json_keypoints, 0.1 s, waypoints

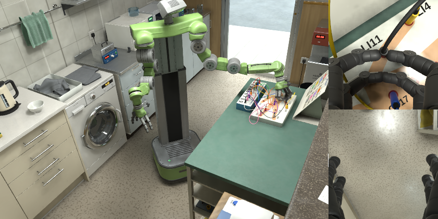R 396 -342 905, -2 3 -100, 87 48 0, 126, tips 18 -74 147, 18 74 147, -18 74 147, -18 -74 147. L 448 714 848, 47 6 -88, 11 -99 -1, 6, tips 18 11 131, 18 -11 131, -18 -5 130, -18 5 130. Base. Camera 1962 -517 2111, -80 17 -57, 27 96 -9
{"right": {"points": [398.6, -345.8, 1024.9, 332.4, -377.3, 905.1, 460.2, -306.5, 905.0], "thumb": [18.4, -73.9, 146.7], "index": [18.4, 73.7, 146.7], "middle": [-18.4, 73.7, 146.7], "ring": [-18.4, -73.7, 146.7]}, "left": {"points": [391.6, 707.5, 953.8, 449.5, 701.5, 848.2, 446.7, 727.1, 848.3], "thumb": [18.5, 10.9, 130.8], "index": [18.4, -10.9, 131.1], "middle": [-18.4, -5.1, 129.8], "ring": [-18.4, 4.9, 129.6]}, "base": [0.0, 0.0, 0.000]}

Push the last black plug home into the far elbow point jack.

{"right": {"points": [399.3, -345.4, 1024.8, 333.4, -377.9, 905.0, 460.2, -305.4, 904.7], "thumb": [18.4, -73.8, 146.7], "index": [18.4, 73.6, 146.7], "middle": [-18.4, 73.6, 146.7], "ring": [-18.4, -73.6, 146.7]}, "left": {"points": [395.2, 708.0, 957.0, 449.7, 704.2, 849.6, 447.5, 724.1, 849.7], "thumb": [18.5, 9.9, 127.8], "index": [18.4, -6.9, 126.6], "middle": [-18.4, -6.6, 127.3], "ring": [-18.4, 6.4, 127.1]}, "base": [-0.1, 0.1, 0.000]}
